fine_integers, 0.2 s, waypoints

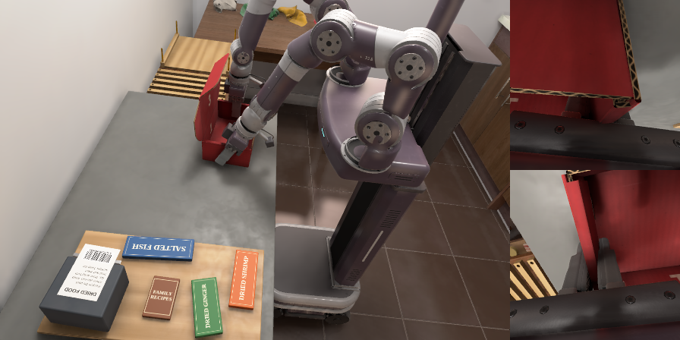R 406 -141 918, 0 -2 -100, 8 100 -2, 13. L 431 80 901, 46 4 -88, 8 99 9, 17. Base. Camera 375 850 1636, -5 -71 -71, -99 -5 11
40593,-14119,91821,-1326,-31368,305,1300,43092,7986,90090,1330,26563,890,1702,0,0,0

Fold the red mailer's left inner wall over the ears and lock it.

40575,-14173,91255,-1305,-31305,530,717,43132,7978,89614,1483,26363,1066,1565,-2,-9,3
